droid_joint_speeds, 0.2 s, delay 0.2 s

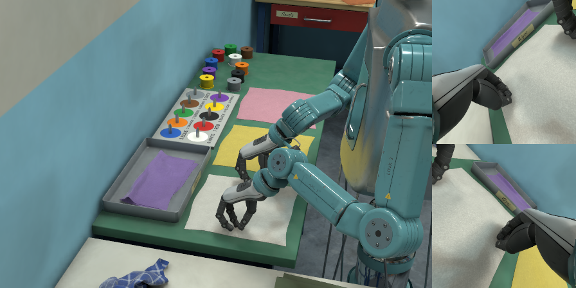R joints 20 14 -63 107 -14 -86 67, 364 -28 18, 0 1 -100, 100 -5 0, 4, tips 15 38 124, 21 54 125, 4 59 125. L joints 2 29 -37 118 -3 -70 44, 374 166 16, 1 0 -100, -100 5 -1, 2, tips 14 -39 124, 21 -51 125, 4 -62 125. Torso joints 390. Base. Camera 229 1361 917, 15 -86 -49, -98 -18 2

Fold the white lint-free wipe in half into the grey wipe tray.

[0.03, -0.06, -0.06, -0.03, -0.12, -0.12, -0.03, 0.62, 0.000, -0.055, 0.000, 0.000, 0.059, 0.000, 0.000, 0.055, 0.000, 0.03, -0.08, -0.06, 0.02, -0.20, -0.17, 0.00, 0.58, -0.004, 0.046, 0.002, 0.001, -0.055, 0.002, 0.000, -0.060, 0.002, 0.000, 0.000, 0.000, 0.00]
